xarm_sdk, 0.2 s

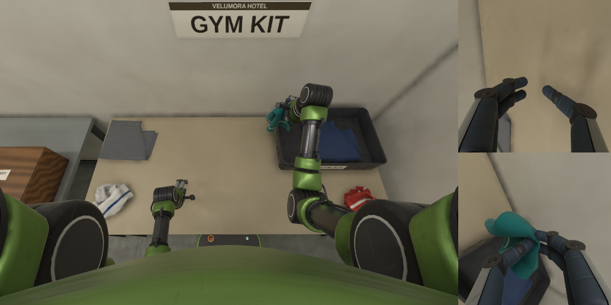R 641 -256 359, 75 0 -66, 64 -25 73, 0, tips 0 -8 143, 12 8 146, -12 8 145. L 368 226 72, 67 -7 -74, -74 1 -67, 24, tips 0 21 145, 12 -20 146, -12 -20 146. Base. Head 0 64. Camera 95 -1 1028, 44 0 -90, 0 -100 0
right.set_servo_cartesian([641.4, -255.5, 358.7, 132.2, -10.5, 80.4])
right.set_gripper_position(0)
right.move_thumb(0.0, -7.8, 143.4)
right.move_index(11.5, 8.3, 145.5)
right.move_middle(-11.5, 8.5, 145.4)
left.set_servo_cartesian([367.6, 226.2, 71.9, -137.9, -2.8, -93.0])
left.set_gripper_position(163)
left.move_thumb(0.0, 21.2, 145.3)
left.move_index(11.5, -19.7, 146.5)
left.move_middle(-11.5, -20.4, 146.2)
base.move(0.0, 0.0, 0.0)
head.move(-0.1, 64.0)

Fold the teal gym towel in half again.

right.set_servo_cartesian([624.2, -210.7, 356.5, 136.1, -15.8, 74.5])
right.move_thumb(0.0, 20.1, 125.7)
right.move_index(11.5, -13.1, 133.9)
right.move_middle(-11.5, -13.7, 133.8)
left.set_servo_cartesian([367.4, 226.7, 71.9, -137.8, -2.8, -93.0])
left.set_gripper_position(161)
left.move_thumb(0.0, 21.5, 145.4)
left.move_index(11.5, -19.6, 146.5)
left.move_middle(-11.5, -20.8, 146.2)
base.move(0.0, 0.1, 0.0)
